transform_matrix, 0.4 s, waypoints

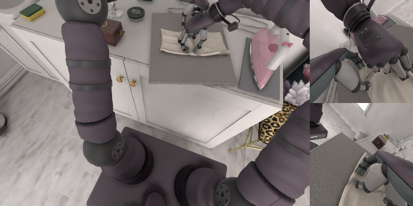R 556 59 889, 0 1 -100, -29 96 1, 18, tips 15 26 139, 23 59 140, 6 58 140, -9 33 70, -23 31 62. L 649 86 923, 0 -1 -100, -30 95 -1, 46, tips 15 -11 140, 23 -72 141, 6 -72 141, -9 -32 70, -23 -32 63. Camera 32 23 1357, 43 17 -89, 36 -93 0
right matrix: -0.958 -0.287 -0.004 0.556 -0.287 0.958 0.011 0.059 0.001 0.011 -1.000 0.889; gripper: 0.018; thumb: 0.015 0.026 0.139; index: 0.023 0.059 0.140; middle: 0.006 0.058 0.140; ring: -0.009 0.033 0.070; little: -0.023 0.031 0.062
left matrix: -0.955 -0.297 0.001 0.649 -0.297 0.955 -0.012 0.086 0.002 -0.012 -1.000 0.923; gripper: 0.046; thumb: 0.015 -0.011 0.140; index: 0.023 -0.072 0.141; middle: 0.006 -0.072 0.141; ring: -0.009 -0.032 0.070; little: -0.023 -0.032 0.063

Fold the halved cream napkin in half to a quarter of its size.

right matrix: -0.958 -0.287 -0.007 0.555 -0.287 0.958 0.011 0.060 0.003 0.013 -1.000 0.885; gripper: 0.000; thumb: 0.017 0.047 0.133; index: 0.022 0.050 0.137; middle: 0.006 0.048 0.136; ring: -0.009 0.034 0.064; little: -0.023 0.033 0.057
left matrix: -0.955 -0.297 0.001 0.649 -0.297 0.955 -0.012 0.087 0.002 -0.012 -1.000 0.923; index: 0.023 -0.073 0.141; little: -0.023 -0.032 0.062
